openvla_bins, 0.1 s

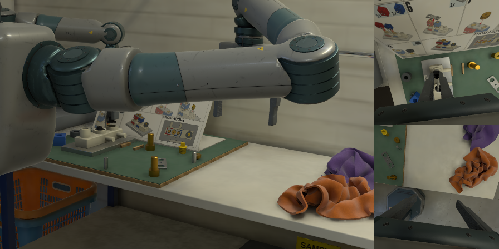R 133 -21 1328, -4 97 22, 86 15 -49, 128. L -240 -30 1828, -4 97 23, 87 14 -48, 17. Base. Camera 495, 4 -97 -23

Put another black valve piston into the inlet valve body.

128 128 128 128 128 128 255 128 128 128 128 128 128 1 128 128 128
